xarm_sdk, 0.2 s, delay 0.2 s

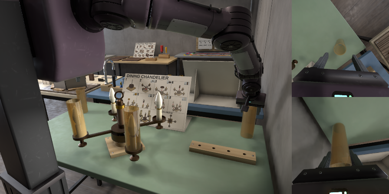R 664 -488 912, 57 0 -82, 0 100 0, 57. L 486 511 1020, 0 0 -100, 63 78 0, 77. Base. Camera -311 -561 1308, 78 53 -33, 55 -83 -5
right.set_servo_cartesian([664.1, -487.7, 912.5, 179.9, 35.0, -179.8])
right.set_gripper_position(441)
left.set_servo_cartesian([485.8, 511.0, 1020.0, 179.9, -0.1, 141.2])
left.set_gripper_position(596)
base.move(0.0, 0.0, 0.0)

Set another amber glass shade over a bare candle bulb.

right.set_servo_cartesian([663.8, -487.0, 926.3, 179.9, 35.0, -179.3])
right.set_gripper_position(395)
left.set_servo_cartesian([485.8, 510.9, 1020.1, 179.9, -0.1, 141.2])
base.move(0.0, -0.1, 0.0)
